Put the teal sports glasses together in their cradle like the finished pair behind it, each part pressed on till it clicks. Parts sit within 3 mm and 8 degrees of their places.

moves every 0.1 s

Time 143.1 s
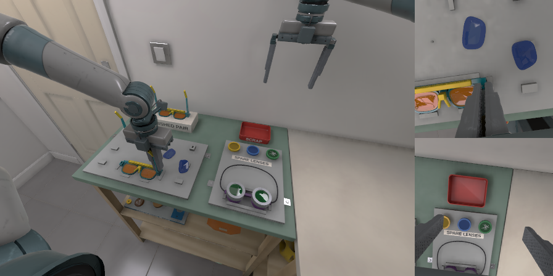C543 R564566384500600500595500469128e595513306 L455623343500600500596500472005e385510333

hold
hold
L499509499
L499504499
L499501499
L500499499e499503501
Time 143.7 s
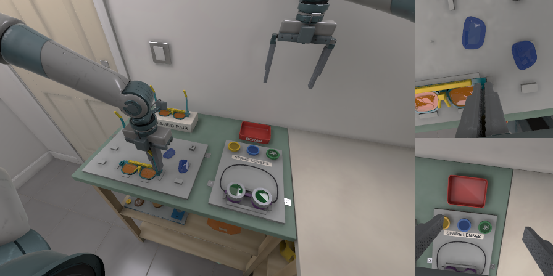C544 R564566384500600500595500469128e595512305 L455622342500600500596500472005e384509332

hold
hold
hold
hold
hold
L500499499500500500519
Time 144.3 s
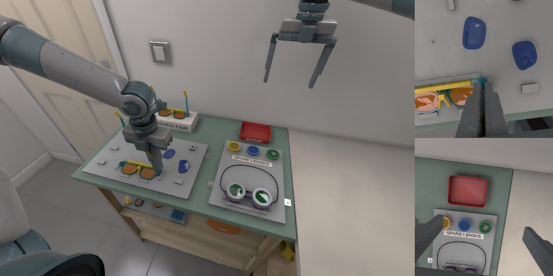C544 R564566383500600500595500469128e596512305 L455623342500600500596500472005e384510331

hold
hold
hold
L502498502
L504497509
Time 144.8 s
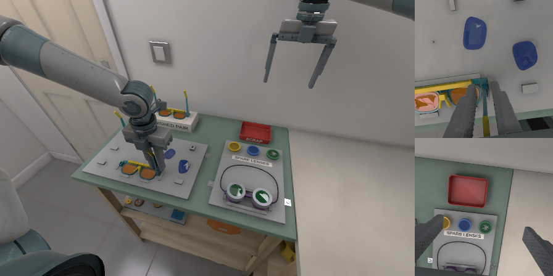C544 R564566383500600500595500469128e596512305 L455623342500600500596500472024e384510331

L500497519
L490496528
L475496533
L460496534
L448497532501500500504e461519477
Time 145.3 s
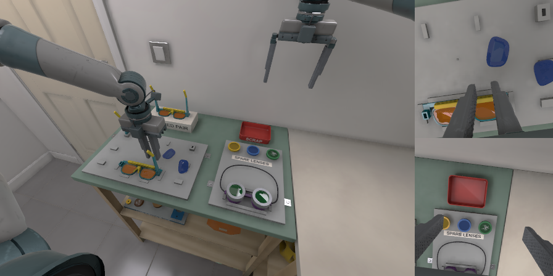C544 R564566383500600500595500469128e596512305 L449621353500600500596500472024e379512329

L444497531e460522475
L441498530e463523475
L442497530e469521477
L442498530e473520479
L442497531e478519482
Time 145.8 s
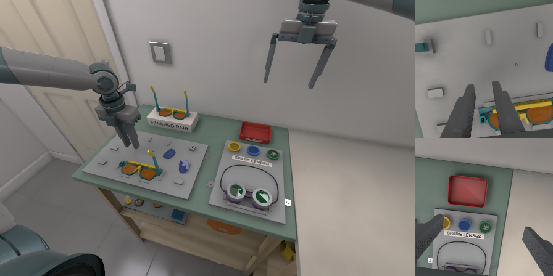C544 R564567383500600500595500469128e596512305 L424621368501600500596499472028e363521318

L445499533
L453500537
L467502536
L483503532
L494503523
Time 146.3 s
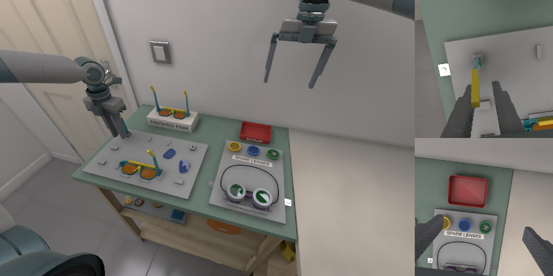C544 R564566383500600500595500469128e596512305 L409621381501600500596499472028e361525316

hold
hold
L501499500
hold
hold
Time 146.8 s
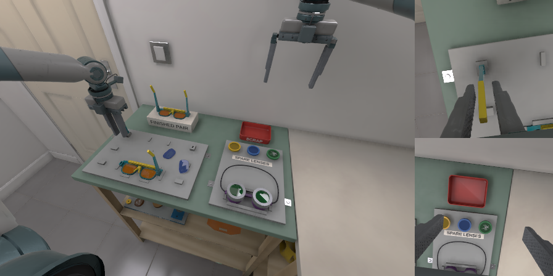C544 R564566383500600500595500469128e596512305 L409622384500600500596500472028e363524318

L503500505
L505501512
L508501519
L508501522
L507500519
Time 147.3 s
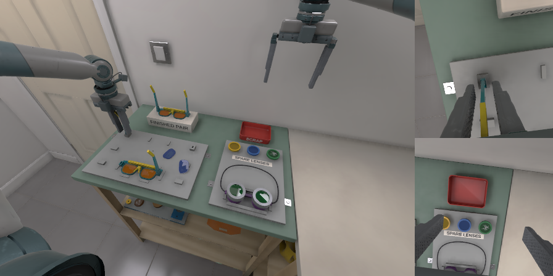C544 R564566383500600500595500469128e596512305 L411623390500600500596500472028e367523323

L505499512
hold
L501499501
hold
L501499499500500500472
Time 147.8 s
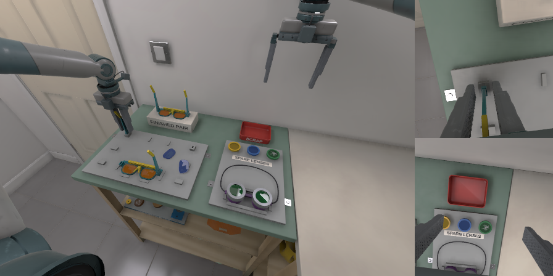C544 R564566383500600500595500469128e596512305 L412623393500600500596500472028e370523325

hold
L501498499
hold
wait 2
L500494499
L501489497
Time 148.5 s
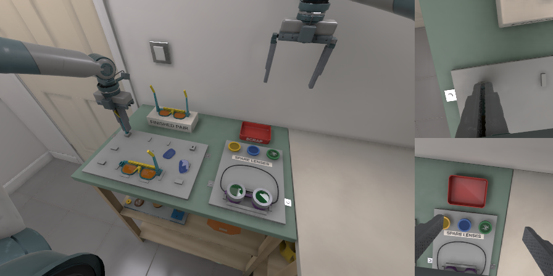C544 R564566383500600500595500469128e596512304 L412623393500600500596500472005e370523325

L502484491
L503481481
L505486465
L507492450e477504476
L508499440e473510473
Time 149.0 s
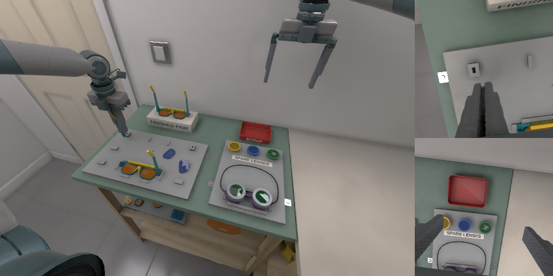C544 R564566383500600500595500469128e596512305 L413618382500600501596500472005e364521319

L509501436e473514472
L509502437e475515473
L509502442e479516476
L507501453e484515482
L506501465
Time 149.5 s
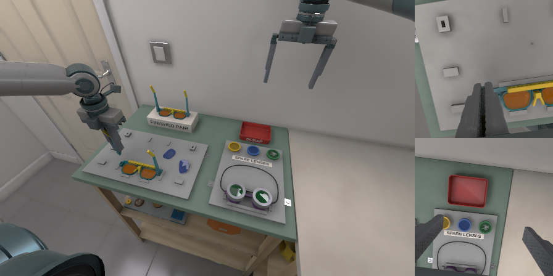C544 R564567383500600500595500469128e596512305 L416619361500600501596500472005e353528307

L503500479
hold
hold
hold
hold
L504499493
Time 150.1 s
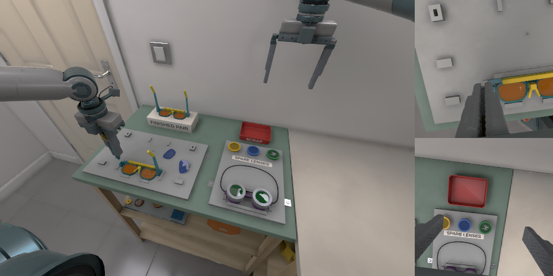C544 R564567383500600500595500469128e596512305 L417619356500600500596500472005e351531305

L508500488
L509500487
L507500490
L504502494
L502504497
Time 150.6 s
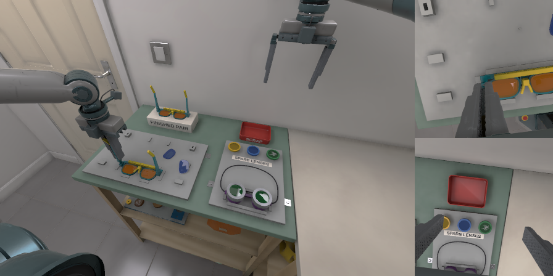C544 R564567383500600500595500469128e596512305 L419620352500600500596500472005e351530305

L500506499
L500507499
L500509499
L501510498
L500512498
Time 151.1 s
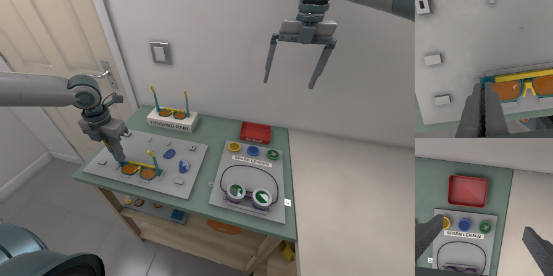C544 R564567383500600500595500469128e596512305 L419623352500600500596500472005e352531306

L500513498
L500514498
hold
hold
hold
L500514498500500500500
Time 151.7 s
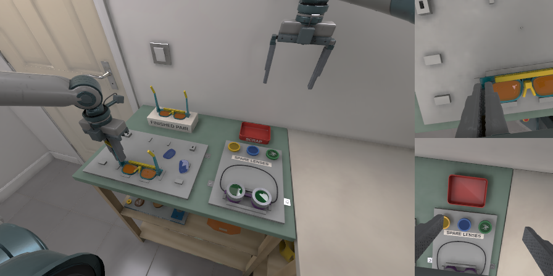C543 R564567384500600500595500469128e595513306 L419623353500600500596500472005e352530308

hold
hold
hold
L500509498
L500504498
L500501498
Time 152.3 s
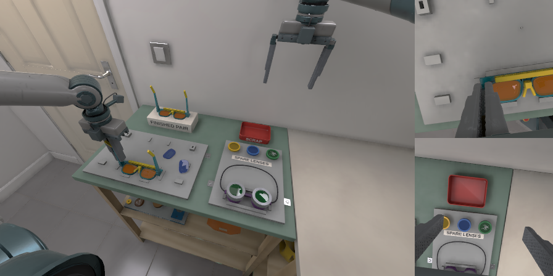C543 R564567384500600500595500469128e595513306 L419623353500600500596500472005e352530308

L500499498
L500498498
hold
hold
hold
hold
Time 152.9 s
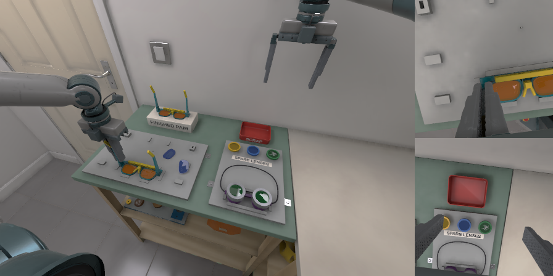C544 R564567383500600500595500469128e596512305 L419623352500600500596500472005e352530306

hold
L500499499500500500519
hold
hold
L501499499
L501495499500500500506
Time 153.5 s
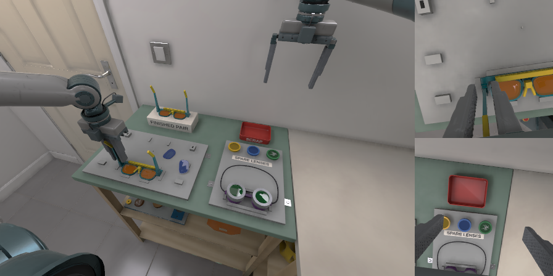C544 R564567383500600500595500469128e596512305 L419623352500600500596500472024e352530306

L501489499
L501477499e499497497
L500464498
L501452498
L501443499
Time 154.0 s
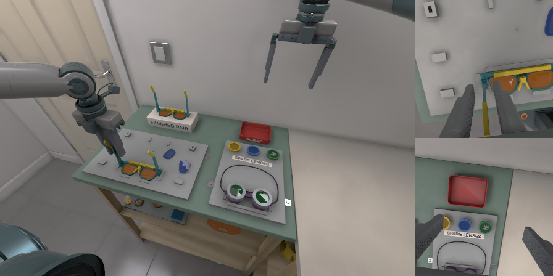C544 R564567383500600500595500469128e596512305 L419613352500600500596500472030e351529304

L501438499500500500540
L501436499
L504436498e507474496
L509437497e512468499
L518442496e518462503
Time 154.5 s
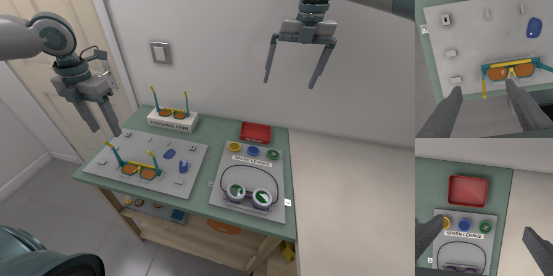C544 R564567383500600500595500469128e596512305 L420588352500600500596500472070e352520301

L526449495e523457506
L529459494e525460508
L525470495e521469507
L518481496e515480506
L510490497500500500500e508490504
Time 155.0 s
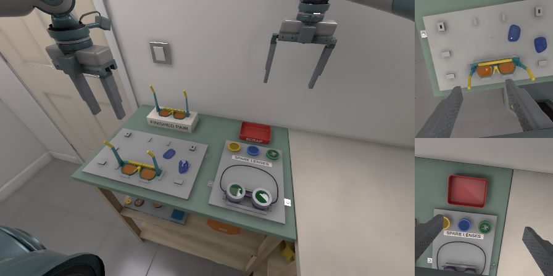C544 R564567383500600500595500469128e596512305 L429572351500600500596500472070e359505302

L504495498
hold
hold
hold
hold
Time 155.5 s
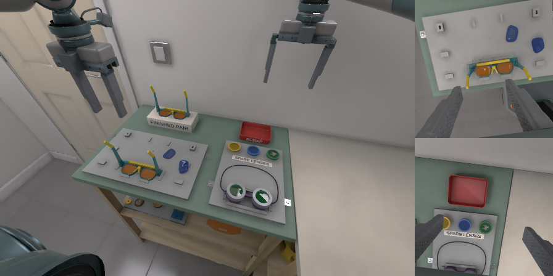C544 R564567383500600500595500469128e596512305 L431571351500600500596500472070e360504302

hold
hold
hold
hold
hold
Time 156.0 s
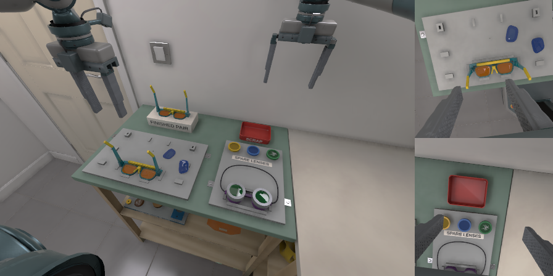C544 R564567383500600500595500469128e596512305 L430571351500600500596500472070e360504302

done
